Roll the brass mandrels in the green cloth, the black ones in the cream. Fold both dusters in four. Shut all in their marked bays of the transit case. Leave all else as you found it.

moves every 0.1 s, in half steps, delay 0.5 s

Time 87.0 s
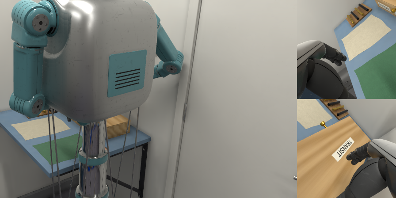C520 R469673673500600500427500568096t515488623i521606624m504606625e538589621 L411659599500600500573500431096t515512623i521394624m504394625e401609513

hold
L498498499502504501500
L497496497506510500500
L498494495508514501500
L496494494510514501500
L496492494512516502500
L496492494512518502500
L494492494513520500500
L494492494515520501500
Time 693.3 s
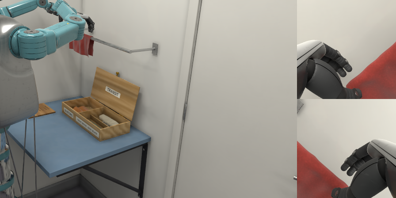C520 R420577711527593526566463565037t515521624i521573626m504573625e421557617 L388578747529593523427537442037t515479624i521427625m504427625e303564680

hold
R502506501497500501500 L503506503499500502500
R503510503e498490499 L505510504e509496499
R504514506499500502500e498490499 L505514504497500501500e510502497
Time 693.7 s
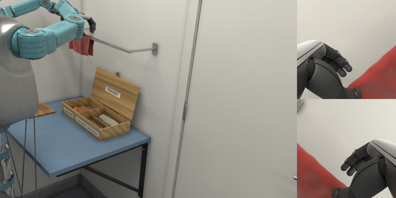C520 R421578713525593525566464566037t515521624i521573626m504573625e420557618 L390578748528593522427536442037t515479624i521427625m504427625e306563679

R507514505e500496500 L503516503e509506499
R505516504 L505518504
R503516503 L505516504
R503514503e497496501 L503512503
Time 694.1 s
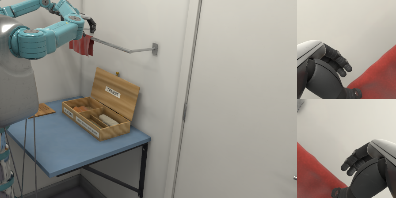C520 R421579713525594524566465566037t515521624i521573626m504573625e420557618 L390579748527594522427535442037t515479624i521427625m504427625e307563679

R503510503e501492498 L503510503
R502506501 L504508501
R502504501 L502504501
L500506500
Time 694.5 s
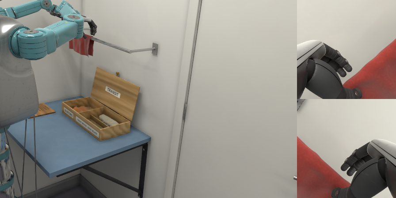C520 R422582714524594524567466566037t515521624i521573626m504573625e420556617 L391582749527594521427534441037t515479624i521427625m504427625e309564679

hold
hold
hold
Rt500503500i500496500m500497500 Lt500497500i500502500m500503500
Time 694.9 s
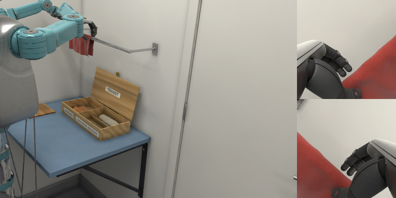C520 R423584714525594524567465566037t515521624i521573626m504573625e420556617 L392584750527594521427534441037t515479624i521427625m504427625e310564679

Rt500505500i500494500m500495500 Lt500495500i500505500m500505500
Ri500494500m500495500 Lm500505500
Rt500504500i500494500m500495500 Lt500496500i500505500m500505500
Rt500504500i500494500m500495500 Lt500496500i500505500m500505500
Ri500494500m500495500 Lt499496500i500505500m500505500
